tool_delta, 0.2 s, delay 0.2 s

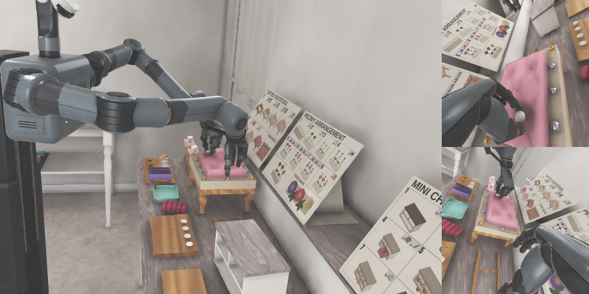R 75 482 1248, -1 100 0, 31 0 95, 76, tips 17 1 124, 28 93 125, 6 93 125, -13 40 66. L -2 560 1627, 1 99 15, -79 -8 61, 8, tips 17 -29 123, 25 -62 125, 6 -44 67, -13 -41 59. Base. Camera 759, 3 32 95, 100 -8 0

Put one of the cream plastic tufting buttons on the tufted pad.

R500500500500500500501t500500500i500500500m500500500r500500500 L501500506500500500492t501495499i499505499m500500500r500500500 B500500500
